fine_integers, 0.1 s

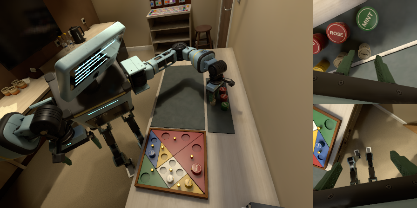R 413 -128 274, 0 0 -100, 0 -100 0, 110. L 346 605 74, 1 0 -100, 24 -97 0, 46. Base. Camera 829 62 767, -67 23 -70, 48 86 -17
41284,-12844,27371,-31413,28,6,11000,34645,60495,7377,31160,3765,100,4650,0,0,0

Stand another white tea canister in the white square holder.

41285,-12843,27371,-31413,29,6,11000,34639,60501,7077,31158,3774,99,4650,-2,6,1
